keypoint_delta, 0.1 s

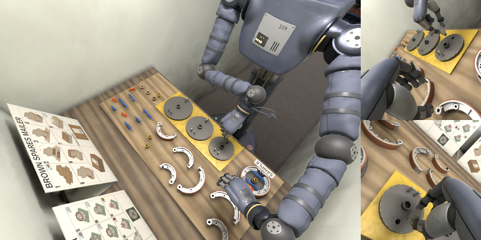R 242 698 379, -1 100 0, -75 -1 -66, 6, tips 16 31 124, 16 59 126, 7 45 63, -10 43 56, -22 42 50. L 203 657 134, -17 97 17, 24 21 -95, 40, tips 15 -19 124, 21 -74 126, 4 -74 125, -12 -75 122, -27 -77 109. Base. Camera 800, 3 83 55, 100 -3 0

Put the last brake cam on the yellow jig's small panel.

R513520502497500496507500503t502512497i501489496m500499501r500500500l501500500 L500500500501501496499499505t500500500i500500500m500500500r500501500l500500500 B500500500
